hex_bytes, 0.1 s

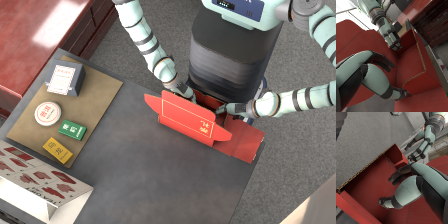R 57 1539 750, -7 99 -8, 90 2 -44, 40, tips 13 14 104, 18 66 105, 4 67 105. L 208 1523 682, -27 96 1, 96 27 -8, 53, tips 12 -6 104, 18 -72 105, 3 -72 105. Base. Camera 2420, 0 91 42, 100 0 0

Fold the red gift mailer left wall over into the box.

81280E8A780080080082B80080080080080080080080080085487C7F38AD84574D56B800800800800800800800800800800800800
